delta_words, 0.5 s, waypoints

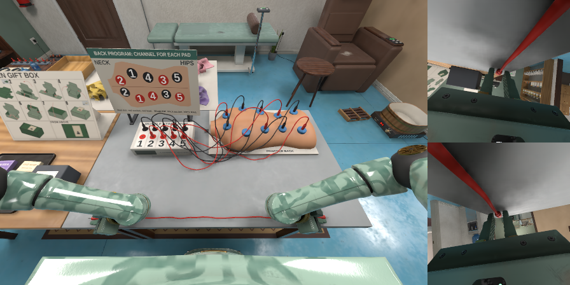R 362 578 124, 82 57 1, -1 1 100, 18. L -396 578 120, -82 57 0, 0 0 -100, 21. Base. Head 0 53. Camera 593, 0 79 61, 100 0 0

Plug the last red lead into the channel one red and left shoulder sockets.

R left 6 up 14 away 8 tipleft 1 close 18 L right 3 up 14 away 8 ccw 1 tipright 1 close 21 B500500500
